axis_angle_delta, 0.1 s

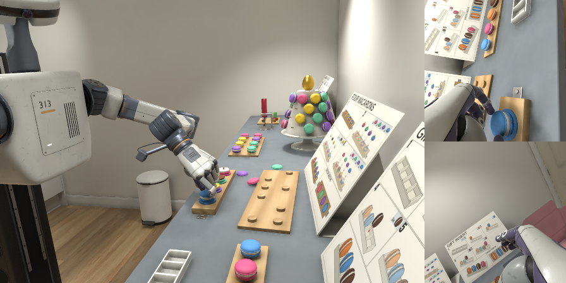R 350 -447 346, 62 72 -31, 77 -63 7, 96, tips 15 -12 123, 21 106 124, 4 106 125, -13 107 122, -28 104 102. L 501 71 37, 29 27 -92, -71 70 -1, 20, tips 16 -22 107, 17 -69 108, 7 -45 63, -10 -43 56, -22 -42 51. Base. Camera 725 -673 377, -26 94 -24, 97 25 -7

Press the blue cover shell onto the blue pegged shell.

right position: 0.0 0.0 0.0
left position: 0.0 0.0 -0.3; rotation: 0.45 0.88 -0.12 0.1; gripper: 0.6; thumb: 0.2 -1.4 -0.6; index: 0.2 1.4 -0.7; middle: 0.0 0.0 0.0; ring: 0.0 0.1 0.1; little: 0.1 0.0 0.0
